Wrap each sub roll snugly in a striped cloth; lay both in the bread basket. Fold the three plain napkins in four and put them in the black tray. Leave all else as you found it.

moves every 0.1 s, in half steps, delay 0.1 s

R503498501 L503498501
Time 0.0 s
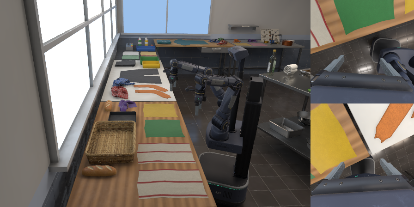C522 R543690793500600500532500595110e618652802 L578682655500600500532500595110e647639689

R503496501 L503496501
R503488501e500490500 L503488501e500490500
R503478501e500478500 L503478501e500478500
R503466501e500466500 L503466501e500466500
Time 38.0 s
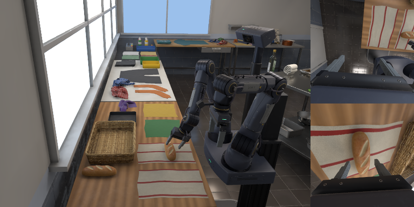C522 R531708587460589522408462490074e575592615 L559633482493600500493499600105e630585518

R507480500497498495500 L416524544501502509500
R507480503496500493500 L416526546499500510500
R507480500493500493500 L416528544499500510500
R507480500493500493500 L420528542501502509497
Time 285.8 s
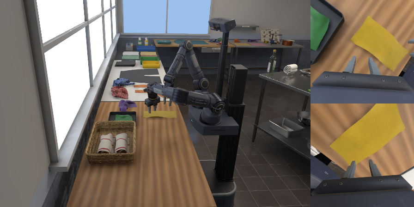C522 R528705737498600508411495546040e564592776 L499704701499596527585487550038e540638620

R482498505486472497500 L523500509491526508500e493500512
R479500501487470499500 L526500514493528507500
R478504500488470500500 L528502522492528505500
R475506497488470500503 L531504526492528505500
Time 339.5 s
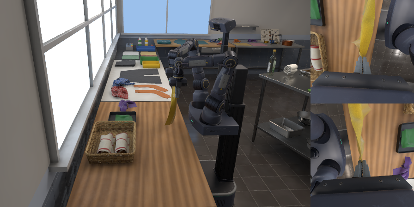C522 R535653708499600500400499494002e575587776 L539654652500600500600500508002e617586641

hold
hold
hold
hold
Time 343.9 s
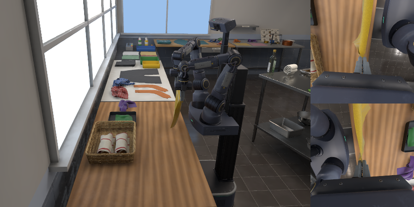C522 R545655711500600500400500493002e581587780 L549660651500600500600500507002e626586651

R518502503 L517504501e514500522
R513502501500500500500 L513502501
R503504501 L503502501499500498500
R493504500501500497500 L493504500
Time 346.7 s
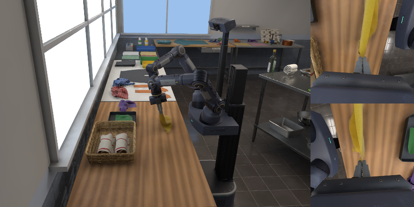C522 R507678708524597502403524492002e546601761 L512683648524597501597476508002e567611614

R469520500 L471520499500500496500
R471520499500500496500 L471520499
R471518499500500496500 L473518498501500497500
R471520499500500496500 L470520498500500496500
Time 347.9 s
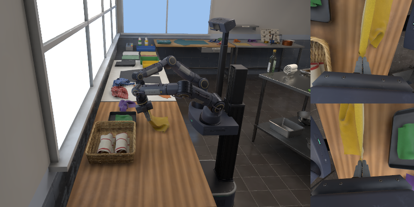C522 R487692706533594503406533493002e530621751 L492697646533594503594467507002e546628620

R484510501501500497500 L485510498499500498500
R489506502 L490506499499500498500
R497502502 L496502500
R501500502
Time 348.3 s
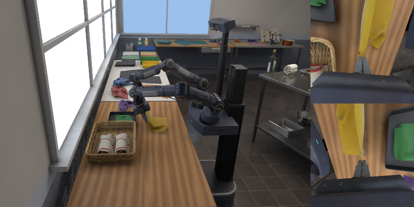C522 R484694706534594503406534493002e528624749 L489699646534594502594466508002e543631621

hold
hold
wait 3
R487494501 L487492501
R472488501 L472484501
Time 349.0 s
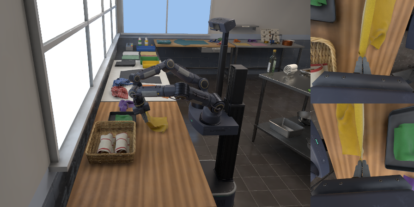C522 R483693706534594503406534493002e527626748 L488698646534594502594466508002e542631622

R464488499499500498500 L465482501
R466488498 L466482498
R467486500 L467482500500502500500
R469486500 L467482500
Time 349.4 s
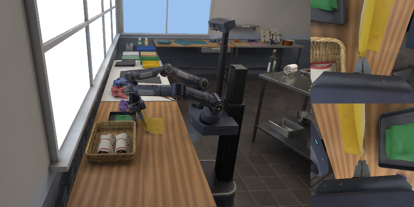C522 R475691705535594503406535493002e524636741 L480694645534594503594466507002e537635629

R482492502 L479490501
R497498502 L494496502500500500500
hold
hold
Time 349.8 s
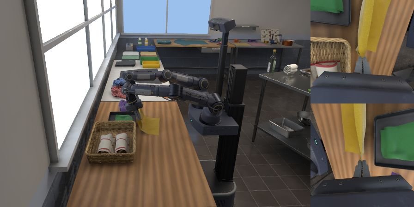C522 R472690705535594503406535493002e523643737 L477693645534594503594466507002e534637632

hold
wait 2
R506498506
hold
hold
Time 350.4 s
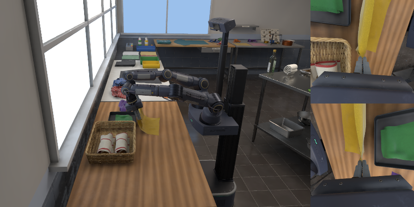C522 R472690706534594503406535493002e523641737 L477693645534594503594466507002e534637632

R504500502
hold
hold
R507500503499500503500 L506500501499500503500
R511502502499502506500 L507502500
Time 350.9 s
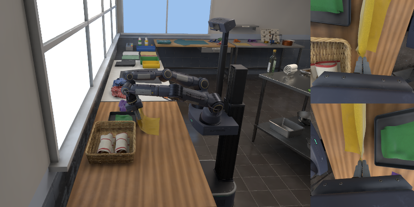C522 R472690705534594503406534493002e523640738 L477693645534594503594466507002e535636631

R515504502499502510500 L512504500499502506500
R520506502499502513500 L513508499500504507500e516494473
R527508502499504517500 L516510499499504510500
R529510501500504519500 L518512498500502512500
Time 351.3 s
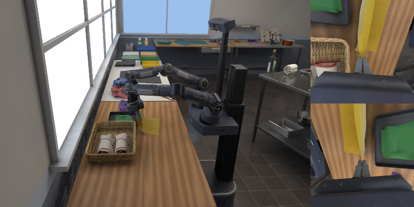C522 R475691705527596502404527494002e527626747 L479695645530595502595470505002e539634626

R530512502500504519500 L519512500499504513500
R529514501498504520500 L519514500499504513500
R529514501498504520500 L519514500500504512500
R531514500498504520500 L521514499500504512500
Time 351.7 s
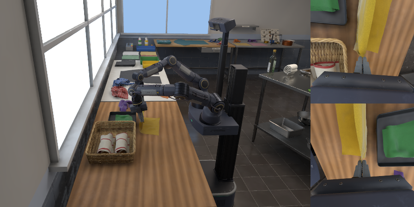C522 R481694705512599501401512497002e534614753 L482698645521598500598479503002e545629620

R528514499500504519500 L519514497499504513500
R528516499500504519500 L521516499499502513500
R528518499498502520500 L523516499500502512500
R529518501500502522500 L523516499500502512500
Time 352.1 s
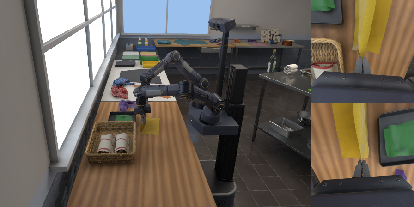C522 R487698705498600500400498500002e541607755 L486702645512599500599488501002e551626615

R529518501501502521500 L522516498500502512500
R528520499501502521500 L522518498501502513500
R527522497500502519500e530480481 L522518498500502514500
R528522499498502520500 L523518499499502513500
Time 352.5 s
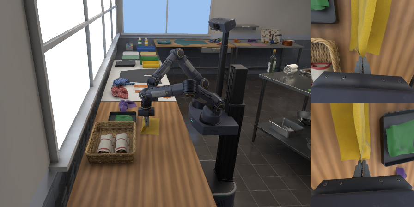C522 R492703704483599500401483501002e547602753 L491706644503600500600497499002e557623611

R526522500500502522500 L522518500500502512500
R526522500501502521500 L522518500500502512500
R527524497503502519500 L522518498500502512500
R527526497501502521500 L525518498501502509500
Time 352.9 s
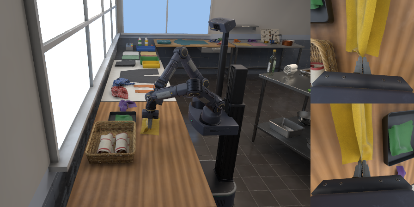C522 R498708704469595501405469503002e554598746 L495710644494600500600506498002e562620609

R525524498501502521500 L525518498500502507500
R526524500501502521500 L523518499500502507500
R523522499500502519500 L521516499499502506500
R519520500501502516500 L519514500500502504500
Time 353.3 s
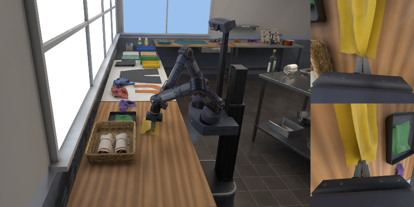C522 R503713703455589502411455503002e564597732 L500715643489599500599511496002e566618607

R514516500501502513500 L516512499500500504500
R513512501499502510500 L512508500499500503500
R508506502499500506500 L507504503
L504500502
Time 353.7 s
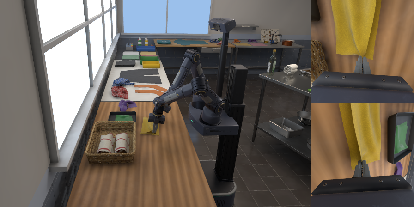C522 R506717703448585502415448504002e572600720 L503717643486599500599514496002e567618607

hold
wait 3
R501498502
hold
R500498500
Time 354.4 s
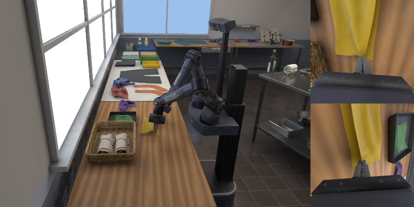C522 R506717703447585502415447504002e572600720 L503717643487599500599513496002e567618607

hold
hold
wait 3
R502500503501500502500 L504500502501494502500e500504496
L504500502501488502500e499502498
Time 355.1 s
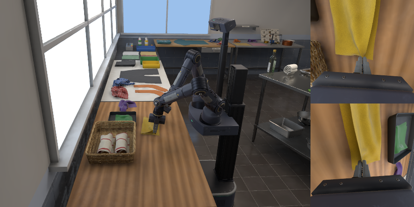C522 R506717702447585502415447504002e572600720 L503717643486599500599514496002e567618607

R505502504500500504500 L506502501500482500500
R505506504499500506500 L507504503500476500500
R505506504499500506500 L511506502498470501500
R505506504502500506500 L510506501498466501500
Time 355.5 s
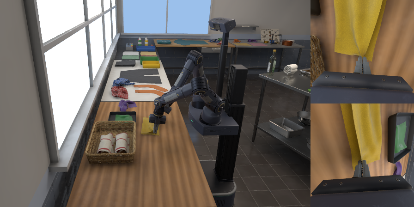C522 R506718703445583502417445504002e577602714 L504718643486599499598514511002e567617608

R506506506502500506500 L508504502500468500500
R505504504500500504500 L510504501500472500500
R503502505500500504500 L507504500500478500500
L506502501500486500500
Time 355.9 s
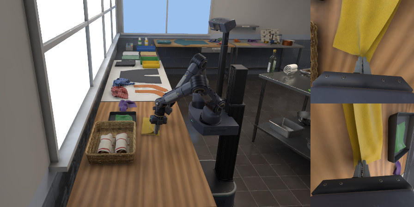C522 R507719703442581503419442504002e584606706 L506720643487599496593514533002e566615610

L503500501500492500500
hold
R502500503
hold
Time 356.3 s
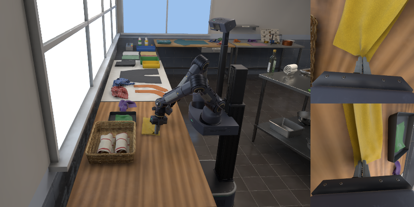C522 R507719703441581503419441503002e585607705 L506720643487599495592514538002e566615610

hold
hold
L503500501
R504498502 L506500501
R504496502498500501511 L508498502498500501522
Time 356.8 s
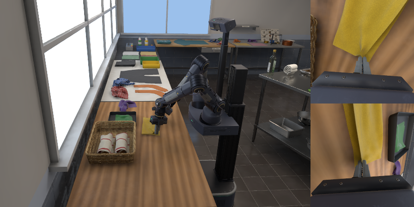C522 R507719704441581503419441503002e585607705 L506720643487599495592514537002e566615610

hold
L506498501
hold
L501498502
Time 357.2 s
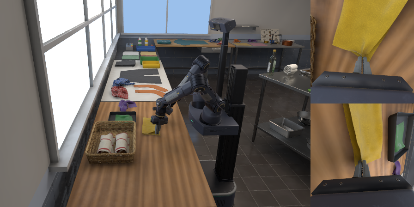C522 R507719704441581503419441504004e587607705 L507720643487599495592514537018e566615611

hold
R503496501 L501496502
R510486501 L502486503
R519476500 L502472503e514494496
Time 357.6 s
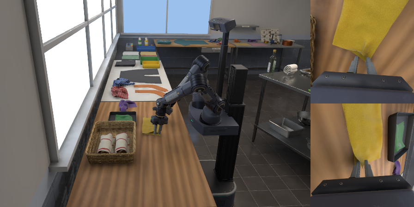C522 R507719704441581503419441504013e587606706 L507720643487599495592514537024e567614611

R522470500 L504466502e517490496
R517468501500500500504 L503466501500500500503
R514466500 L502466503
R513466501500500500507 L502466503
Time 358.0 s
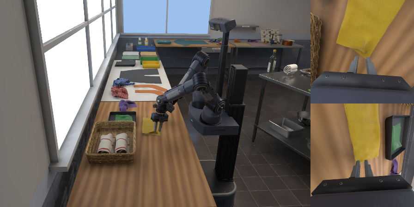C522 R511712703441581503419441504013e586598716 L507713643487599495592514537024e570611611

R511464502 L504466502
R508466502 L503468501500500500503
R504478502 L501480502
hold
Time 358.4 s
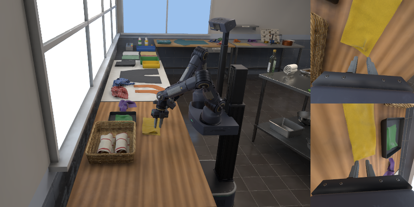C522 R513705703441581503419441504020e585593725 L508707643487599495592514537027e573608612

R501500502
hold
hold
hold
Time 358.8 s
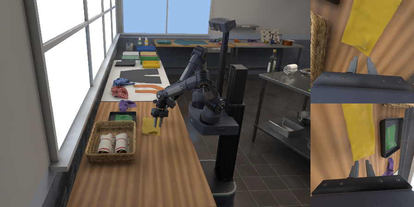C522 R513705703441581503419441504020e585593725 L507706643487599495592514537027e573608612

L500498504500504500500
L499498506501510497497
L496498509501516497500
L495500510500522496500
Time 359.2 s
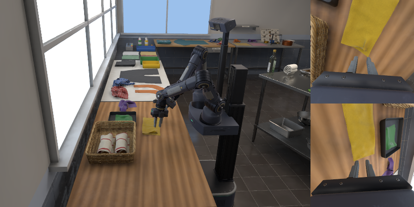C522 R513705703441581503419441504020e585593725 L507706644488599496594513531027e572609611

L494500513500526496500
L492500514500530496500
L494500516498532494494
L492502517500532493492
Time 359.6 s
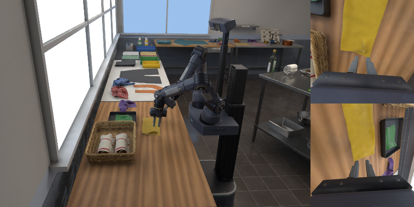C522 R513705703441581503419441504020e585593725 L505707646491600498599509510018e569612611

L492502517500532493500
L492502514500532496497
L495502515500532496500e481524493
L494502516500532493500
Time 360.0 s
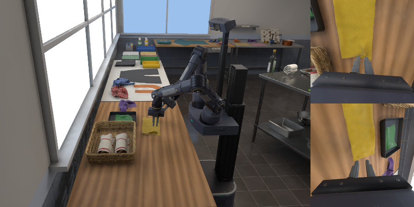C522 R513705703441581503419441504020e585593725 L503708649495600500599504486013e565617610

L494504516500532493500
L494504516500532496497
L494504516501532497500
L492506517499532498500
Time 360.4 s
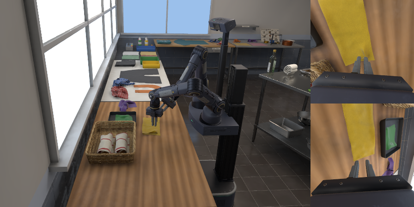C522 R513705703441581503419441504020e585593725 L501709652500600500593500463009e560621609

L491510520500532500500
L491512520500532500500
L492516517500532500500
L494518516500532500497
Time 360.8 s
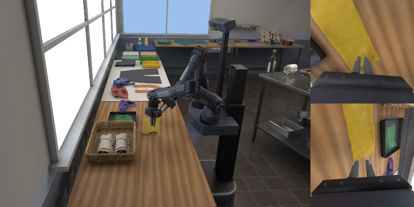C522 R513705703441581503419441504020e585593725 L499712656500600500581500442009e556625610

L495520515500532500500
L496522509499530503500
L499528506499520503500
L501530502500508500500e490524495
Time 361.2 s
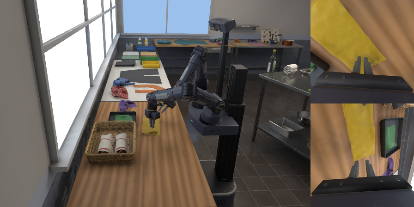C522 R513705703441581503419441504020e585593725 L498717658500600500568500426002e553629610

L502526503e490522495
L501518502
hold
L504502502
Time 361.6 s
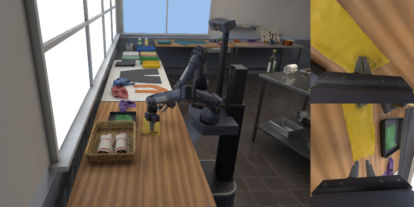C522 R513705703441581503419441504020e585593725 L498722658500600500567500426002e551632610

hold
L501498502
hold
L501500502
hold
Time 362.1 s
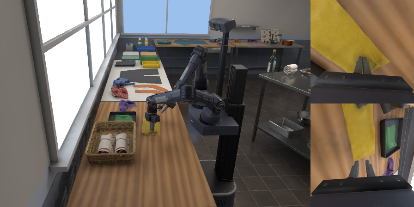C522 R513705703441581503419441504020e585593725 L498722658500600500567500426002e551632610

L501502502
L503502501500500500512
L505502497
L508502495500500500526
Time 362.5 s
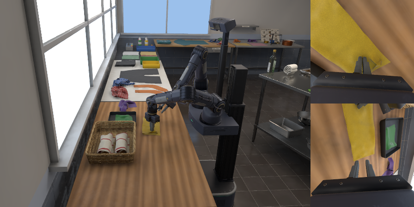C522 R513705703441581503419441504020e585593725 L498722658500600500567500426002e552632610

L512502490
L514502489500500500533
L514502489
L514502489500500500518
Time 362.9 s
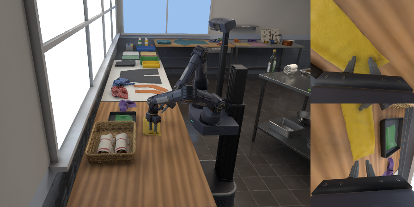C522 R513705703441581503419441504020e585593725 L500722655500600500567500426042e554631608

L513502487
L513500487500498500515
L514502489
L514502489500500500515
